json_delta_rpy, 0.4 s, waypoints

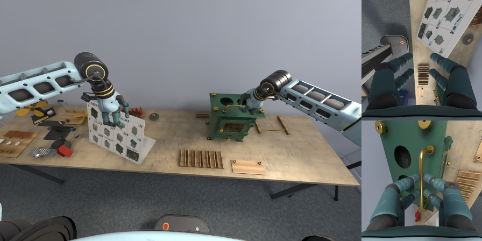R 623 -286 333, 44 2 -90, -90 -1 -44, 3, tips 19 -10 131, 19 10 131, -19 9 131, -19 -10 131. L 456 270 384, 0 0 -100, 100 0 0, 33, tips 19 24 131, 19 -25 131, -19 -24 131, -19 25 131. Base. Camera 132 5 786, 64 4 -77, 6 -100 0

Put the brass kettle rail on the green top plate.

{"right": {"position": {"x": -0.6, "y": 0.1, "z": -0.9}, "grip": 0.05, "thumb": {"thumb_x": 0.0, "thumb_y": -2.4, "thumb_z": 0.3}, "index": {"index_x": 0.0, "index_y": 2.0, "index_z": 0.0}, "middle": {"middle_x": 0.0, "middle_y": 2.1, "middle_z": 0.1}, "ring": {"ring_x": 0.0, "ring_y": -2.2, "ring_z": 0.1}}, "left": {"position": {"x": 0.0, "y": 0.3, "z": -0.1}, "rotation": {"roll": 0.0, "pitch": 0.1, "yaw": 0.0}, "thumb": {"thumb_x": -0.1, "thumb_y": -0.1, "thumb_z": -0.6}, "index": {"index_x": 0.0, "index_y": 0.1, "index_z": 0.1}, "middle": {"middle_x": 0.0, "middle_y": 0.3, "middle_z": 0.1}, "ring": {"ring_x": 0.0, "ring_y": -0.3, "ring_z": 0.1}}, "base": {"forward": 0.1, "left": 0.0, "turn_left": 0.0}}
